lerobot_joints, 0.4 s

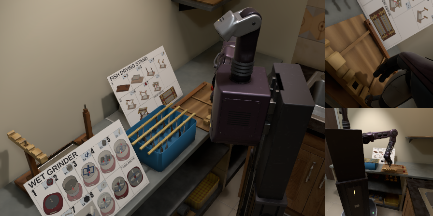R joints 18 105 -118 126 -39 -63 140, 72 -484 92, -16 -29 -95, 87 -50 1, 33, tips 13 17 104, 20 63 105, 5 62 106, -8 34 55, -18 33 50. Torso joints 755. Base. Camera 167 907 1079, 11 -79 -60, -99 -14 1
{"j1.pos": 17.9, "j2.pos": 104.9, "j3.pos": -117.5, "j4.pos": 125.9, "j5.pos": -39.2, "j6.pos": -63.3, "j7.pos": 140.5, "grip.pos": 41, "thumb_x.pos": 12.9, "thumb_y.pos": 16.6, "thumb_z.pos": 104.4, "index_x.pos": 20.2, "index_y.pos": 62.6, "index_z.pos": 105.4, "middle_x.pos": 4.8, "middle_y.pos": 62.3, "middle_z.pos": 105.6, "ring_x.pos": -8.0, "ring_y.pos": 34.2, "ring_z.pos": 55.3, "little_x.pos": -17.5, "little_y.pos": 33.1, "little_z.pos": 50.2, "t1.pos": 755.2, "forward.pos": 0.0, "left.pos": 0.0, "turn_left.pos": 0.0}

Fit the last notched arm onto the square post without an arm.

{"j1.pos": 18.4, "j2.pos": 99.0, "j3.pos": -118.2, "j4.pos": 121.0, "j5.pos": -38.2, "j6.pos": -64.1, "j7.pos": 142.5, "grip.pos": 41, "thumb_x.pos": 12.8, "thumb_y.pos": 16.6, "thumb_z.pos": 104.4, "index_x.pos": 20.2, "index_y.pos": 61.7, "index_z.pos": 105.4, "middle_x.pos": 4.7, "middle_y.pos": 62.4, "middle_z.pos": 105.5, "ring_x.pos": -8.1, "ring_y.pos": 34.3, "ring_z.pos": 54.7, "little_x.pos": -18.2, "little_y.pos": 33.1, "little_z.pos": 49.9, "t1.pos": 755.2, "forward.pos": 0.1, "left.pos": 0.1, "turn_left.pos": 0.0}
